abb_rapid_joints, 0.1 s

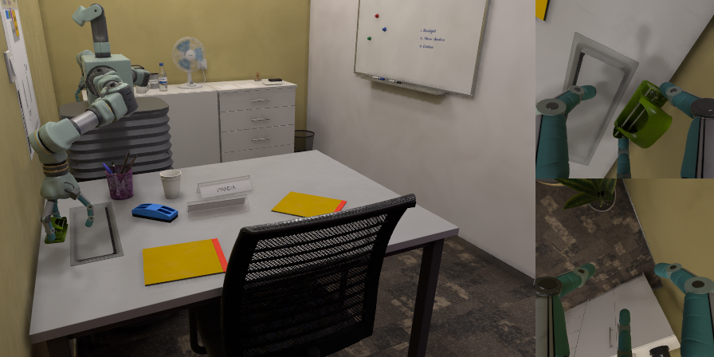R joints 108 136 -86 133 131 -138 104, 73 -589 177, 3 -23 -97, 51 -84 21, 93, tips 0 -54 146, 47 27 146, -47 27 146. L joints 73 96 -88 58 -109 93 -12, 229 782 92, 0 2 -100, 59 80 1, 101, tips 0 62 146, 46 -27 146, -51 -32 146. Torso joints 304. Base. Camera 166 1953 625, -39 -85 -36, -91 42 0
T_ROB_R: MoveAbsJ [108.1,136.3,-85.6,132.9,130.9,-138.5,104.1], vmax, fine, tool0;
T_ROB_R: g_MoveTo 93.0;
T_ROB_R: Set_thumb [0.0,-54.3,146.1];
T_ROB_R: Set_index [47.5,27.1,146.4];
T_ROB_R: Set_middle [-47.1,27.3,146.4];
T_ROB_L: MoveAbsJ [72.7,95.8,-87.9,58.2,-109.2,92.7,-12.4], vmax, fine, tool0;
T_ROB_L: g_MoveTo 100.9;
T_ROB_L: Set_thumb [0.0,62.3,146.0];
T_ROB_L: Set_index [45.8,-26.7,146.5];
T_ROB_L: Set_middle [-50.7,-32.0,146.3];
Set_torso [303.9];
Set_base [0.0,0.0,0.0];

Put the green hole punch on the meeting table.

T_ROB_R: Set_thumb [0.0,-54.5,146.1];
T_ROB_R: Set_index [47.0,27.4,146.3];
T_ROB_R: Set_middle [-47.2,27.3,146.2];
T_ROB_L: MoveAbsJ [70.3,90.7,-91.1,49.1,-102.8,88.2,-10.5], vmax, fine, tool0;
T_ROB_L: g_MoveTo 85.6;
T_ROB_L: Set_thumb [0.0,58.1,146.2];
T_ROB_L: Set_index [45.5,-26.4,146.5];
T_ROB_L: Set_middle [-46.7,-26.9,146.4];
Set_base [-0.1,-0.1,0.0];
